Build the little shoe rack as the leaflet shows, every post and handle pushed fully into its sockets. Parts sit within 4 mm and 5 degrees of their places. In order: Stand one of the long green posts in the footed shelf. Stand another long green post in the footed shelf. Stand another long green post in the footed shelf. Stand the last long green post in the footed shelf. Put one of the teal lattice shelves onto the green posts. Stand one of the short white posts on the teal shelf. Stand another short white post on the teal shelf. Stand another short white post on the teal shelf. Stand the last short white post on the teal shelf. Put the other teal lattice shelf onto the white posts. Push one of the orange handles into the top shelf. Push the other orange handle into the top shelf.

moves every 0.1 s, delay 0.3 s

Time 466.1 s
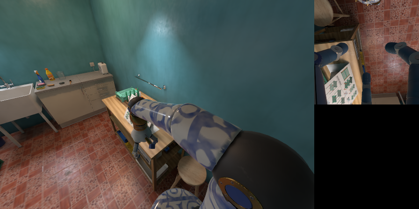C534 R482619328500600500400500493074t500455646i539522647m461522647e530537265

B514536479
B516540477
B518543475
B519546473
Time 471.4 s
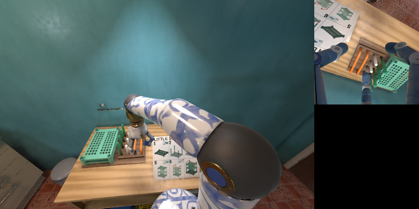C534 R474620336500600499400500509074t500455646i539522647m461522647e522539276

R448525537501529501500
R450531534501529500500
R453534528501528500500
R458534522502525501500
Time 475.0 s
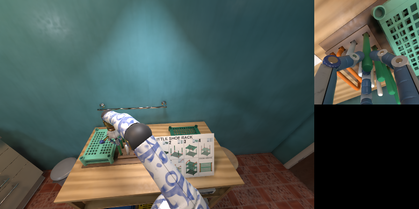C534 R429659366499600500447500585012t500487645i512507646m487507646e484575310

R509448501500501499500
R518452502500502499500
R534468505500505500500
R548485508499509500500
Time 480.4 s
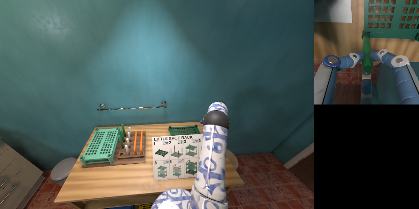C534 R604663391501600502541497591014t500486645i513508646m486508646e559574326

Rt500498500i501501500m499501500
Rt500498500i501501500m499501500
Rt500494500i505503500m496503500
Rt500488501i511507500m489507500
R500499500t500489501i510506500m490506500
Rt500492501i506504500m493504500
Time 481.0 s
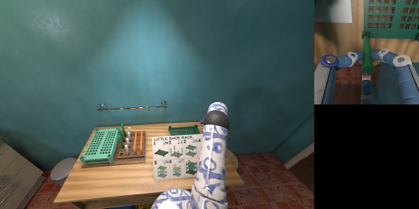C534 R603663390501600502541498591019t500483645i516509646m484509646e558574326

hold
R500494500t500497500i502501500m498501500
R500485500
R499475500t500498500
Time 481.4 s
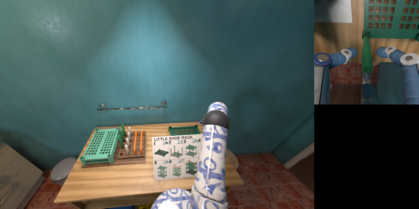C534 R603663390501600502541498591041t500472647i525514646m475515646e558574326

R498467500
R488464499500499500500
R473466498500496500500
R458475497500494500500
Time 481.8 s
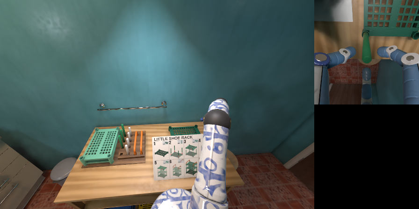C534 R603653391501600502541497591045t500469647i526515646m474515646e558571324

R450487497500492500500
R447496497499491500500
R446500497499491501500e473486490
R445500496500492501500
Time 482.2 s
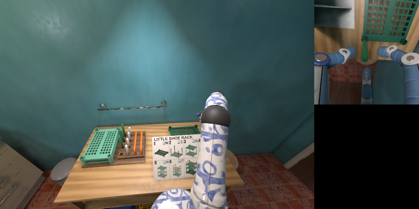C534 R587643390502600503534496594045t500469647i526515646m474515646e549561318

R445500496500492500500
R446500496500491500500
R446500497499491501500
R446499497499491501500
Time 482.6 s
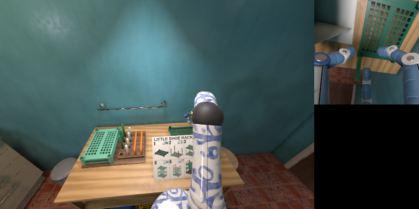C534 R564643389501600503521496598045t500469647i526515646m474515646e537555313

R445500496500492500500
R445499497500492500500
R445500497500491501500
R446500497500491501500
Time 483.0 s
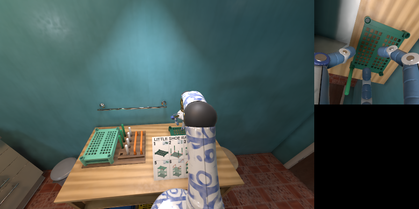C534 R540643387501600503508496600045t500469647i526515646m474515646e529552309

R446500496500491501500
R446499497500492500500
R446500497500492500500
R446501496500491501500
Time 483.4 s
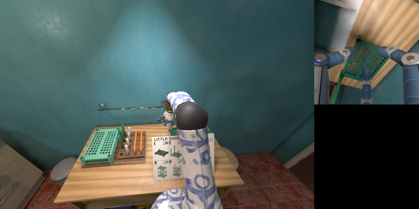C534 R517643386500600504495496600045t500469647i526515646m474515646e522552307

R445501496500491501500
R446502497500491501500
R446504497500491501500
R447506496501491500500
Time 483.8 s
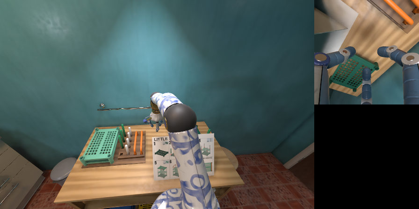C534 R493643385500600503482497598045t500469647i526515646m474515646e514555308

R446508496501492500500
R446509497500492501500
R447510497500491501500
R447510497501491501500
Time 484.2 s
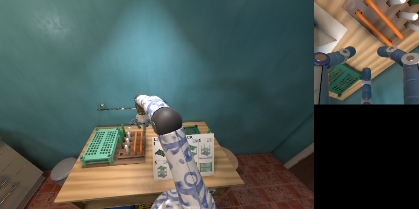C534 R470645384499600504470496595045t500469647i526515646m474515646e504560311

R447510496501491501500
R447510496501492501500
R449511497501492501500
R458513498500494501500
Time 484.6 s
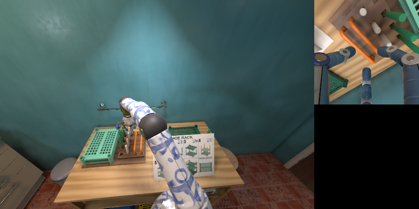C534 R447650382498600503458496591045t500469647i526515646m474515646e493571315

R473516499500496501500
R486513499501497501500
R495506500
R499501500
